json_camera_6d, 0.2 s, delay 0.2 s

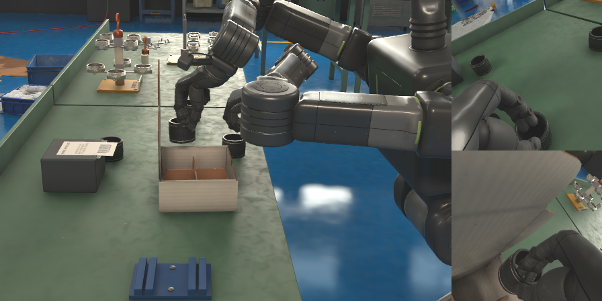R -76 -56 1275, -8 91 40, -64 -36 68, 1, tips 15 40 124, 24 56 125, 7 56 125, -10 43 56, -22 42 50. L 44 -58 1430, -3 75 66, 98 14 -12, 13, tips 15 -33 125, 23 -61 126, 7 -61 126, -10 -40 66, -21 -39 59. Base. Camera 548, 3 -93 -37
{"right": {"position": [-0.076, -0.056, 1.275], "rotation": [-0.768, 0.200, -0.609, -0.636, -0.359, 0.683], "gripper": 0.001, "thumb": [0.015, 0.040, 0.124], "index": [0.024, 0.056, 0.125], "middle": [0.007, 0.056, 0.125], "ring": [-0.010, 0.043, 0.056], "little": [-0.022, 0.042, 0.050]}, "left": {"position": [0.044, -0.058, 1.430], "rotation": [0.188, -0.647, 0.739, 0.982, 0.144, -0.123], "gripper": 0.013, "thumb": [0.015, -0.033, 0.125], "index": [0.023, -0.061, 0.126], "middle": [0.007, -0.061, 0.126], "ring": [-0.010, -0.040, 0.066], "little": [-0.021, -0.039, 0.059]}, "base": [0.000, 0.000, 0.000]}

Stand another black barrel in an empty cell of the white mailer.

{"right": {"position": [-0.084, -0.038, 1.245], "rotation": [-0.813, 0.192, -0.550, -0.571, -0.450, 0.687], "gripper": 0.000, "thumb": [0.017, 0.056, 0.118], "index": [0.022, 0.047, 0.122], "middle": [0.006, 0.048, 0.121], "ring": [-0.010, 0.043, 0.056], "little": [-0.022, 0.042, 0.050]}, "left": {"position": [0.045, -0.057, 1.432], "rotation": [0.162, -0.654, 0.739, 0.986, 0.136, -0.096], "gripper": 0.013, "thumb": [0.015, -0.033, 0.125], "index": [0.023, -0.061, 0.126], "middle": [0.007, -0.061, 0.126], "ring": [-0.010, -0.040, 0.066], "little": [-0.021, -0.039, 0.059]}, "base": [0.000, 0.000, 0.000]}
